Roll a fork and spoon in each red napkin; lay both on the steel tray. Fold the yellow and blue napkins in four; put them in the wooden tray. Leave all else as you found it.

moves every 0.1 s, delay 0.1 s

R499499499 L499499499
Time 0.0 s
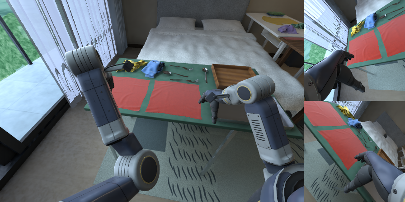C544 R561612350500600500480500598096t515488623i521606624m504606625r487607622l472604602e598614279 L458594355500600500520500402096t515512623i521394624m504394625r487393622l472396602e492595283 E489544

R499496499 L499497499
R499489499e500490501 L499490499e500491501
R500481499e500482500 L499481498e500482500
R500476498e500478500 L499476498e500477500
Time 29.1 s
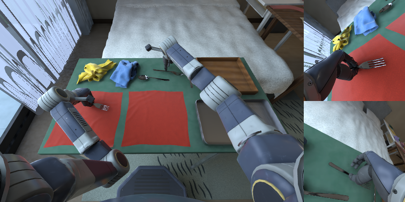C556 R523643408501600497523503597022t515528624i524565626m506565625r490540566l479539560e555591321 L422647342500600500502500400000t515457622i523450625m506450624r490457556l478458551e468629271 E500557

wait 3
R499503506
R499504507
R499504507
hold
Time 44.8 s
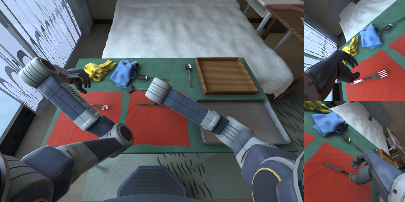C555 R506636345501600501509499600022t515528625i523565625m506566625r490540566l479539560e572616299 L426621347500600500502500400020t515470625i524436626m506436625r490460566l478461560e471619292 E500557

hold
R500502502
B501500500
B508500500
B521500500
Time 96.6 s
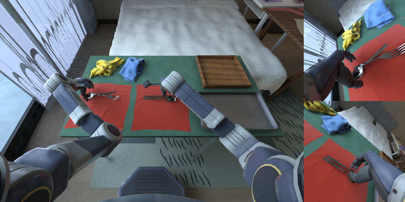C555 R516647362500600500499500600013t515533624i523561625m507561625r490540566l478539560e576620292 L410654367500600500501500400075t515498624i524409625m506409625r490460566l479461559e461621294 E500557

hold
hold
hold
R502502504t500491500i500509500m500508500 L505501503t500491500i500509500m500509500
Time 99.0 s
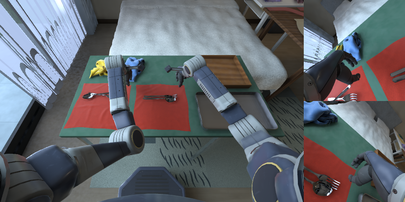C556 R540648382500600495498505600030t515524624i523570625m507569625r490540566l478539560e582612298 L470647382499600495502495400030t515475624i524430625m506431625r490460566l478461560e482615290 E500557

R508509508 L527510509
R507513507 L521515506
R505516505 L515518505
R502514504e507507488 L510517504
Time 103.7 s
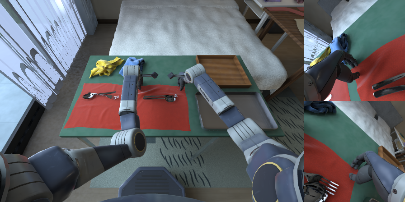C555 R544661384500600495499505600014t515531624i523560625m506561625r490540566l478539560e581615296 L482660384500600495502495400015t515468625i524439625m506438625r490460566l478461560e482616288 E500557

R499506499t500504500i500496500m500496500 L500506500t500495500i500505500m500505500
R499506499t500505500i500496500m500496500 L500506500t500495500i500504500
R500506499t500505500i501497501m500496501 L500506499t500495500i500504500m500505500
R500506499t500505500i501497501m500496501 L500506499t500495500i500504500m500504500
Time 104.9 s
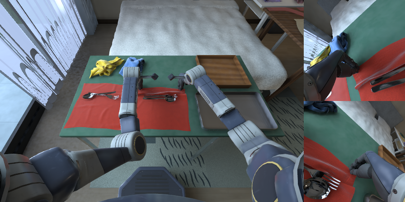C555 R544661382500600495499505600000t515542625i525549625m506549625r490540565l478539559e582616295 L482661382500600495502495400000t515456625i525452625m507451625r490460564l479461558e482617286 E500557

Rt503530487i495486494m499486493l501501497 L500506503r500500497l501500497
R500507502r500500497 L500506503i493511495r500500497
Rt504527488r500500497l500500498 Ll501500498
Rr500500497l500500498 Lr500500497l500500498
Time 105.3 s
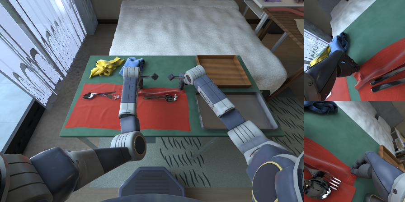C555 R544661382500600495498505600000t513544625i519550625m505546625r490540562l479540556e582616294 L482661382500600495502495400000t515455625i523451625m507452625r490460561l479461555e482617286 E500557

Ri500484493r500500497l500500498 Li496514493l500500498
Rl500501498 Lr500499497l500500498
Rr500501497l500501498 Ll500499498
Rl500501498 Li494511495r500499498
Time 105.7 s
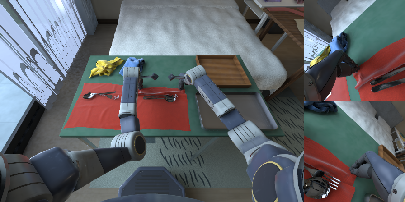C555 R544661382500600495499505600000t514545625i522549625m505546625r490541558l478541553e582616294 L482661382500600495502495400000t515455625i525455624m507452625r490460558l479460553e482617286 E500557

Ri497486494 Li494510495
R499507503t503519492i498492496m500495495r500500501 L500506503t502480492i496505498m499506496r500500501l500500501
R499507504t502499498i502507500m501512501r500498503l500499502 L500506504t500501498i499491501m500492499r500500504l501502502
R500507504t502486499i503519500m501522500r500499506l501498506 L500506505t500517500i499479502m500483501r500498506l501501505
R499507505t501479500i502519501m501518501l500499504 L500506506t500522500i499477501m500483501r500500507l500501504
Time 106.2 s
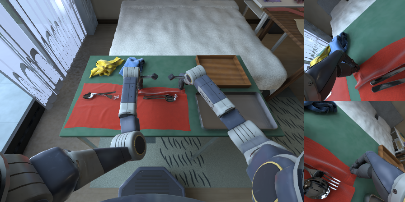C555 R544661382500600495499505600000t515544624i523551625m506552625r490540559l478541553e582616295 L482661382500600495502495400000t515455624i524450625m507448624r490459560l479461554e482617287 E500557

R499507505t500480501i501522501m500517501r500500504 Lt500521500i500478500m499484501l500500503
R499507505i500518500m500512501l500500502 L500507505i499481499m499488500l500500502
R500507505i500515500m500511501r500500502 L500507505t500504500i499486499m499491500
R500508505i500511500 L500507506t500501500i499490500m499493501l500500502
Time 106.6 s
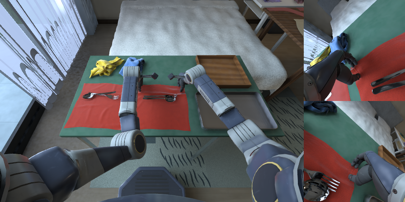C555 R544661383500600495499505600033t515523625i524572624m506570624r490540564l478540558e581615296 L482661383500600495502495400034t515477624i523427624m506430624r490460566l479461558e482617288 E500557

R500508505m500506501r500500502l500500501 L499506506
R500508505i500503501 L499506505t500494499i500497501m500499501
R500507505i500501501m500503501 Lt501485497i500505501m500505499r500500498l501499499
Ri500499502m500502502 Lt502477494i500511500m500510498r500500497l501499497
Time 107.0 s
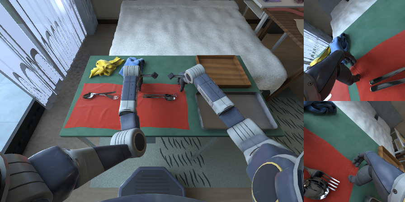C555 R544661384500600495498505600038t515522625i524577624m506574624r490540566l478539559e581615297 L482660384500600495502495400035t515475624i523422624m506427625r490460566l478461559e482616289 E500557

R500507503 Lt502478493i500512499m500511497
R500507502i500499501m500501501 Lt499514503i501503501m501497502r500500502l500500502
Ri500499501m500500501 L500506503r500500502l500500502
Ri500498501 Li501496502r500500502
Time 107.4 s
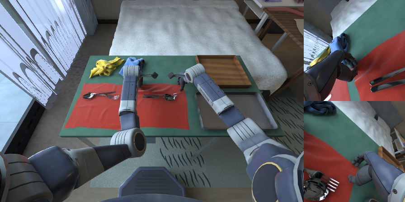C555 R544660385500600496498504600037t515522625i523575626m506574625r490540566l478540559e581615296 L482661384500600495502495400017t516464622i523432624m506433624r490460564l479461558e482616289 E500557

Ri500498500m501499501 Li501495502r500500501l500500501
Ri500497499 Li501495501m500497500
R500509501499500499500i500497499m500499500 L500507502500500500500i501495501m500497500
R499509501500500500500i500498500m500499500 L500508502i501494501
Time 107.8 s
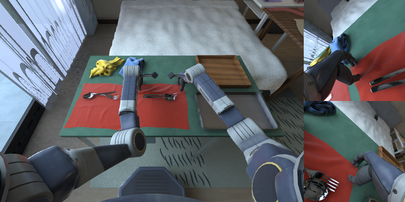C555 R544660385500600496499504600035t515522625i523572626m507573626r490540566l478540559e581615296 L482660384500600496502496400033t515478625i524431625m507429625r490460566l479461560e482616288 E500557

R499508501501500500500 L500508502501500500500m500500501
R500508501501500500500i500499500m500499500 L500508502502500500500
R500509501501500500500 L500508501502500500500i500495500m500501500
R499509501501500500500 L500509501501500500500i500495500
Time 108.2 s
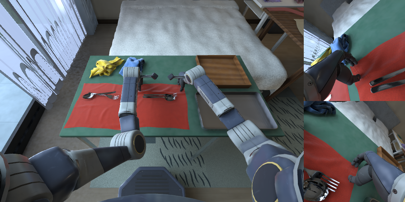C555 R544661385500600500499500600034t515522625i524571626m507572625r490540566l478540559e581616294 L482660385500600500502500400035t515478625i524429626m507428626r490460566l479461560e482618286 E500557

L500509502500500500500
Li500498500
Rt501499500 Li500500501
R500509502500500499500m499500500 Li500501500
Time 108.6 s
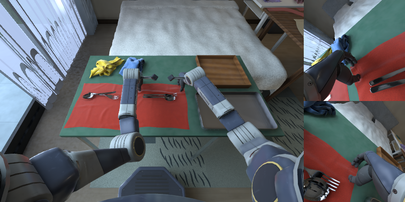C555 R544661385500600501499499600033t514523624i523571625m507571625r490540566l478540559e581617294 L482661385500600501501501400036t515478624i524425626m507429625r490460566l479461560e482618286 E500557

Ri501500500 Li500501500
R500510502t501499500 Li500501500
Li500501500
Lt501500500i500502500
hold
Ri500501500 Li500502499
Rt501499501i499499500m501499500 Lt501499500i500503499m500501500
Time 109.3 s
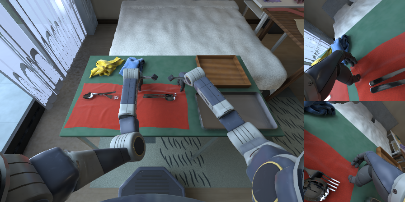C555 R544661385500600501499499600033t515522624i524571625m506571625r490540566l478540559e581617294 L482661385500600501501501400035t515478624i524428626m507429625r490460566l479461560e482618286 E500557

Rt500508500i499495500m501495500 L500509501t501491500i500508500m500509500
R499509501t500510500 Lt501496500i500501500m500502500
Rt500507500i500495500m500495500 L500509501t501485497i499506499m499506498r500500498l500500498
R500510501i500495500m500495500 L499509501t502476493i498511497m499510496r500500497
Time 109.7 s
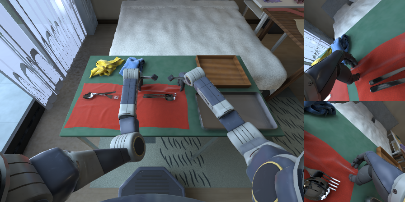C555 R544661384500600501499499600023t514528624i523566625m507566625r490540566l478540559e581617294 L482661384500600501501501400024t515472624i524433625m506434625r490460566l479461559e482618286 E500557

R500509501t501504500m500495500 Lt503475492i498513497m499512496l501500497
R500509500t501506499i500498499m500498499r500501499 L500508501r500500497
Rt502516495i499493497m499494497r500500497l501500498 Lt501492497i500506499m500505499r500500497l501499498
R500509501t503525491i499489496m499490495 L500508500t501492497m500504499l500500498
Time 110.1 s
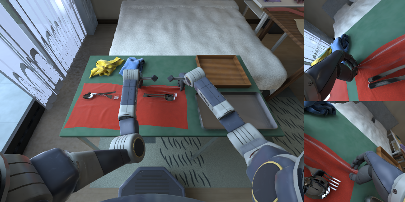C555 R544661383500600501499499600012t515534623i523561624m506561624r490540565l479540559e581617293 L482661384500600501502501400000t517455619i522442623m505444621r490460562l479460556e481619285 E500557

R500508502t503522492i499490497m499490496r500500497l501500497 Lt501491496i499508498m500505499r500500497l500500498
R500507501t501512495r500500497 L500509500t500492497i499507498l500500498
Rr500500497l500500498 Lt499496499i499505499m500501500r500500497l500499498
Rt501508497i499495499m500496499r500500497l500500498 Lt499500501i500503500m500499501l500499498
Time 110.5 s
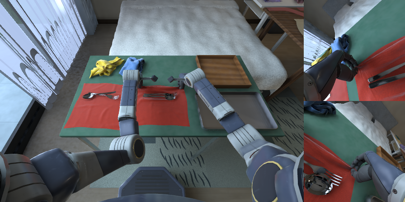C555 R544661383500600502499498600000t516544620i523556623m505555622r491540561l479540555e581618292 L482661383500600502502502400000t517455620i523442624m506446622r491460559l479460554e481619284 E500557

R499508502t501504499i499497500m500498500r500500497l500501498 Lt499503502i500502501m501498502r499499498l500499498
Rt500500501i500498501m500500501l500501498 Lt499504502i500501500
Rt500497502i500500501m500501501r499501497l500501498 Lt499505502i500500501r499498500
Rt500496502m501501501r499501498 L500510501m500499501r500499501l500500501
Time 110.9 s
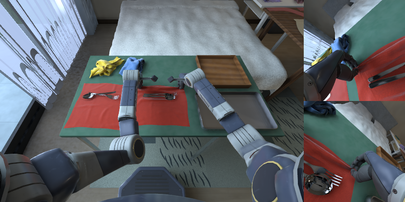C555 R544661383500600502499498600000t516542622i523555624m506556623r490540558l479541553e581618292 L482661383500600502502502400000t516459622i523444624m506444624r490459557l478459552e481619284 E500557

Rr499502500 Lt499503501i501499501r500500503l501501502
Rt500497501i500502501m500501501l500500501 Lt499503501r500501503l501501503
Rt500496501m500501501r500501502l500499502 Lr500501503l501501503
Rt500501500i500499500m500499500r500500503l501499503 L500510501t500498500i500501500m500501500r500500503l500501503
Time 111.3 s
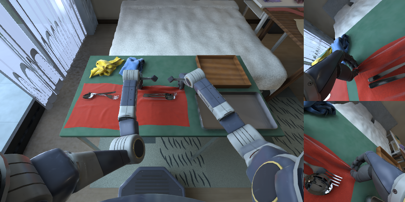C555 R544661383500600502499498600000t516540622i523555624m506556624r490542559l478541553e581618292 L482661384500600502502502400001t516460623i523445624m506444624r490459560l479460555e481619285 E500557

R500508502t501511496i499495498m500494497r500500502l501500502 L500509501t501489496i499505498m500506498r500500501l500500501
Rt502520491i499491496m499490495r500500499l500501499 L500508501t502479491i498509496m499510495r500499498l500499498
Rt503521490i498490496m499491495r500501497 L500507501t502478490i498510496m499510495
R500507501l500501498 Lr500500497
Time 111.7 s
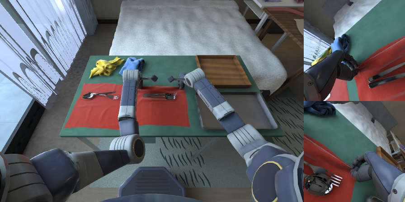C555 R544661383500600502499498600000t516543622i523554623m506554623r490542559l478541554e581618292 L482661383500600501502501400000t516457622i523445624m506447623r490458560l478459554e481619284 E500557

Rr500501498l500501498 Lr500499497l500499498
Rt503520491m500491496r500501498 L500506502t502479490i498511496
Li498512496r500499498l500499498
Ri499489496l500500499 Lm500510496r500499498
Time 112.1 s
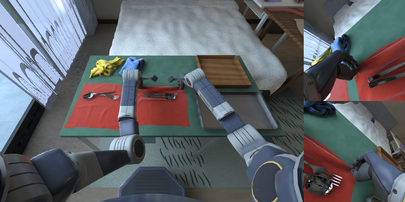C555 R544661383500600502499498600000t516543622i523555624m506554623r490543556l478542552e582618292 L482661383500600501502501400000t516457622i524446624m506447623r490457557l478458552e482619284 E500557

Rm499490495 Lm499510495
Rt503521490i498489496 Lt502478489m499510495
Lt502477489i497512495m499510495
hold
R499507501 L500506501
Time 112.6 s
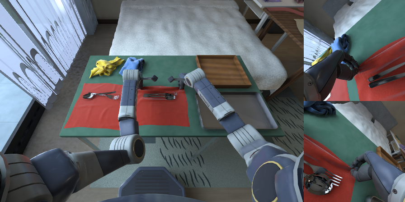C555 R544661383500600502499498600000t516543622i523554624m506554623r490543556l478542551e582618292 L482661383500600501502501400000t516457623i524446625m506448624r490457556l478458551e482619284 E500557

R500504501 L500504501500500500500
R500502500500499500500 L500501500501500500500
R500498500502499500500 L500497500502500500500
R499494500503500500500 L500494500503500500500
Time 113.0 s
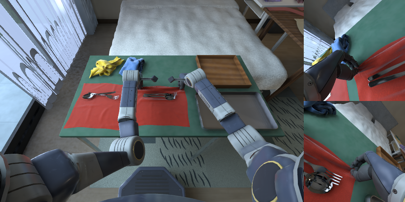C556 R544660382500600503498497600000t516543622i523554624m505554623r490543556l478542551e582618290 L482660382500600503502503400000t516457623i524446625m506448624r490457556l478458551e481620282 E500557

R499493500503500500500 L500494500503500500500
R499494500502500500500 L499494500503500500500
R499495501502500500500 L499494501502500500500
R500495501502500500500 L500495501502500500500
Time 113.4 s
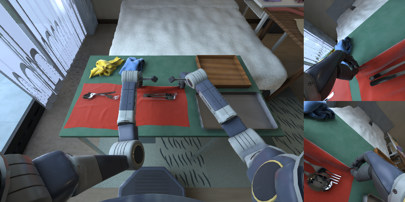C555 R544656381500600507499493600000t516543622i523554624m505554623r490543556l478542551e582620288 L482656381500600508501508400000t516457623i524446625m506448624r490457556l478458551e481621280 E500557

R500496501502500499500 L500497501502500500500
R500498501 L500499501
L499501502
R499503502500499500500
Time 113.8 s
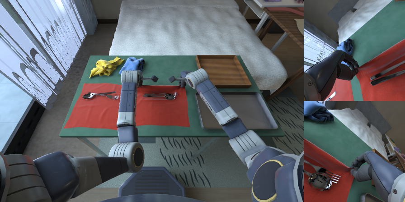C555 R544654381500600509499491600000t516543622i523554624m505554623r490543556l478542551e582620287 L482654381500600510501510400000t516457623i524446625m506448624r490457556l478458551e481622279 E500557

hold
hold
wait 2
R499501501501500500500 L499501501501500500500
R500500500502500500500 L499499499503500500500
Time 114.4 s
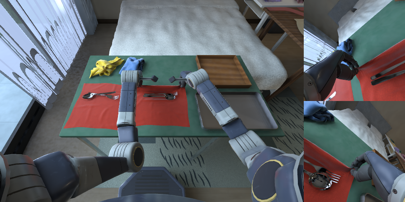C556 R544654381500599510498490599000t516543622i523554624m505554623r490543556l478542551e582620286 L482653381500599510501510401000t516457623i524446625m506448624r490457556l478458551e481622278 E500557

R500497498503500500500 L499498497504500500500
R500495497505500500500 L499496496505500500500
R501495496506501500500 L498496495505499500500
R501495494507501500500 L498495493506499500500
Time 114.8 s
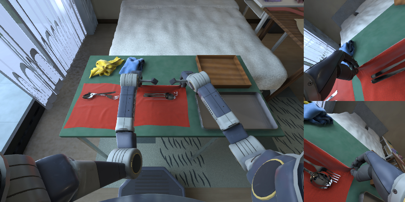C555 R545651379500599517499483599000t516543622i523554624m505554623r490543556l478542551e582623281 L482651378500598518501518402000t516457623i524446625m506448624r490457556l478458551e479625273 E500557

R500497492508500500500 L498496491508500501500
R500498491509499500500 L498499490509500500500
R500500490509500500500e482517455 L498500489509500500500
R499503489509500500500 L498501489509500500500
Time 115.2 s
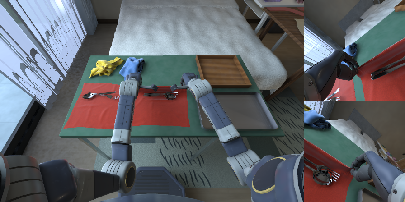C555 R545649374499595530499470595000t516543622i523554624m505554623r490543556l478542551e579628270 L481649374499595530501530405000t516457623i524446625m506448624r490457556l478458551e472630263 E500557

R498506489508499500500 L498504489509499500500
R497505491508499500500 L498506490509499500500
R495505493509499500500e432513450 L498506491509500500500
R495503496510499500500e417508453 L498507491509500500500
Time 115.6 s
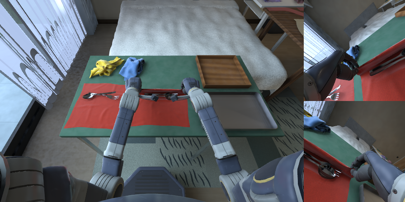C555 R544650369498590543498457590000t516543622i523554624m505554623r490543556l478542551e566634255 L481649368499590543502543410000t516457623i524446625m506448624r490457556l478458551e462633254 E500557

R496502498510500500500e412499460 L498508491508500500500
R499504497509501500500e416491466 L499509491508500500500
R501509495507502500500e440488470 L500510492508500500500
R501512494506502500500e468490470 L500510493507500500500
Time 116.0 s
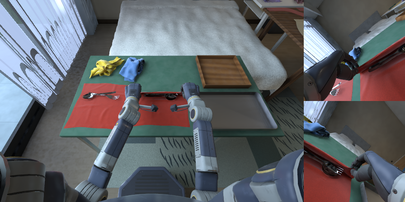C555 R545651365498584555499445584000t516543622i523554624m505554623r490543556l478542551e541633243 L482652364499584555502555416000t516457623i524446625m506448624r490457556l478458551e449634248 E500557

R499510495506500500500e485492472 L500510494505500500500
R499508497505500500500e492493475 L500509495504500500500
R499506499504500500500 L500507497504500500500
R498504501 L499506499503500500500
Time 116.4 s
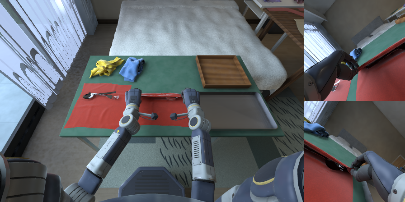C555 R545655361498579561499439579000t516543622i523554624m505554623r490543556l478542551e540632237 L482655360499579561501561421000t516457623i524446625m506448624r490457556l478458551e441634246 E500557

R497502503501500500500
hold
hold
hold
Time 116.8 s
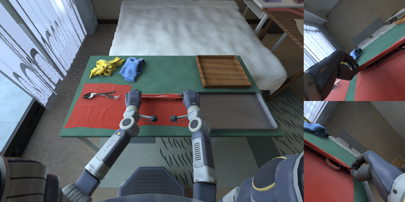C555 R545655361498579562499438579000t516543622i523554624m505554623r490543556l478542551e541632237 L482655360499578562501562422000t516457623i524446625m506448624r490457556l478458551e440634246 E500557

R497500504 L499503503
R497502503500501500500 L500504502
R497503502 L500505501500500501500
R497504502 L500506500
R497504502 L500506500
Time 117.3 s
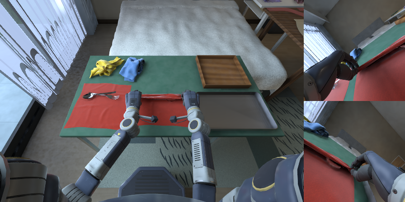C555 R545656360499579562499438579000t516543622i523554624m505554623r490543556l478542551e541631236 L482656359499578562501562422000t516457623i524446625m506448624r490457556l478458551e439634246 E500557

R497504501 L500506500
R496503502499500500500 L500505501499500501500
R497503502 L500504501
L500503502
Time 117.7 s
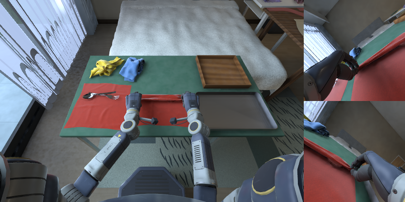C555 R545658359499579561499439579000t516543622i523554624m505554623r490543556l478542551e541631235 L482658358499579561501561421000t516457623i524446625m506448624r490457556l478458551e438633245 E500557

hold
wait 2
Rt502518492i498491496m500492496l501500501 Lt502480491i497510496m499508496r500500501
Rt501506497i499499499m500500499r500498504l501498503 Lt500493497i498502499m500500499r500501502l500501501
Rt500491502i500508501m501509502r500496505l501498506 Lt499509501i500492500m500490501r500501505l501501504
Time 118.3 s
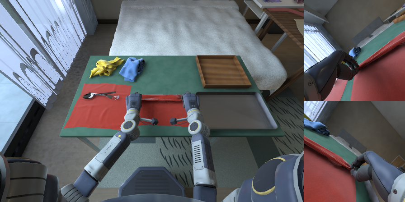C555 R545658359499579561499439579000t516543622i523554624m506554623r490542557l478541552e541631235 L482658358499579561501561421000t516457623i523446625m506447624r490457557l478458551e438633245 E500557

Rt499485502i501511501m501511502r500499505l501498507 Lt499515502i500489501m501487502r500502505l501502505
Rt499483503i501510501m501511502r500500503 Lt499517502i501489500m500488501
R495500504500500500500t499491501i500505500m500505500r500500502 Lt500509501i500495500m500495500r500500502
Rm500501500r500500502l500500501 Li500499500m500499500r500500502l500500502
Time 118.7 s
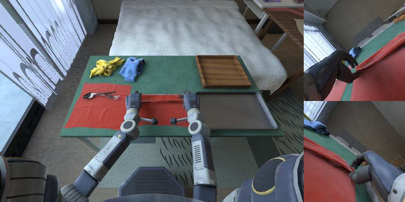C555 R546658359499579561499439579022t515528624i524565625m507566625r490541563l479539559e541631235 L482658358498579561501561421022t515471624i524434625m506434625r490459562l479460556e438633245 E500557

Rr500500502l500500501
Rr500500502 Lr500500502l500500502
Rr500500502 Lr500500502
Rt501500500 L500502504
Rr500500501 Lt500502501l501500501
Lr500501501
hold
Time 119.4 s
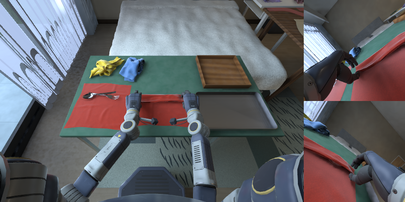C555 R545658359499579561499439579022t515528624i523565625m507565625r490540566l479539560e541631235 L482658358499579561501561421022t515471624i524435625m506435625r490460566l479460559e438633246 E500557

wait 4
R497499505 Lt499503500
hold
hold
hold
R496499501 L500501500
R496499498 L500500497
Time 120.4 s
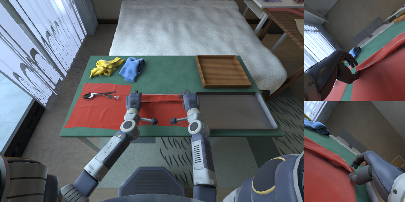C555 R545658358499579561499439579022t515528624i523565625m507565625r490540566l479539560e540631234 L482658358499579561501561421022t515471624i524435625m506435625r490460566l479460559e437633245 E500557

R496497494 L500498493500500499500t500503501e469493499
R497495491 L500496490t500502501
R496493489497500500500 L500493489497500500500t500499500
R497491489493501500500 L501491488493500501500
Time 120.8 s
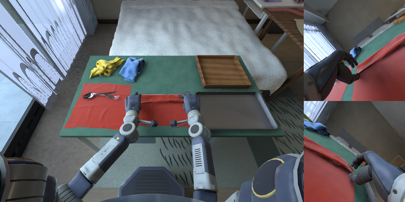C555 R545656354499579561499439579022t515528624i523565625m507565625r490540566l479539560e538629230 L482657353499579561501561421025t514474625i524435625m506435625r490460566l479460559e431632245 E500557

R498490489491501501500 L501490488491500500500t500498499
R498489489491500501500 L500491488491500500500
R498490489491500500500 L500491489491500501500
R498490489491500500500 L501490489491500501500
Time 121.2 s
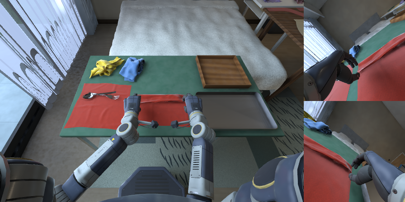C555 R545652347500586550499450586022t515528624i523565625m507565625r490540566l479539560e527625229 L482652346500586551502551414023t515472624i524435625m506435625r490460566l479460559e429631244 E500557

R498491490489500501500 L501491490489500500500
R499492491488500501500 L501493490488500500500
R499494493489500500500e483489495 L501494492489500501500
R499495494490500500500e485490494 L500495494490500501500
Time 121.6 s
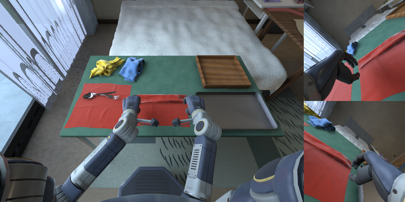C555 R545648340500593536499464593022t515528624i523565625m507565625r490540566l479539560e522624232 L482648340500593536501536407023t515472624i524435625m506435625r490460566l479460559e432632245 E500557

R499496496493500501500e488491493 L500497496492500500500
R499497499495500501500 L500498497494500500500
hold
R499500503499500500500
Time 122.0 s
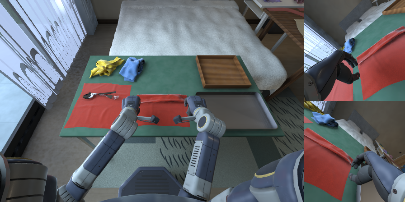C555 R545646337500597526500474597022t515528624i523565625m507565625r490540566l479539560e522624234 L482646336500597526501526403023t515472624i524435625m506435625r490460566l479460559e436633245 E500557

hold
R498500504
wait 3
L501500503
L501500504
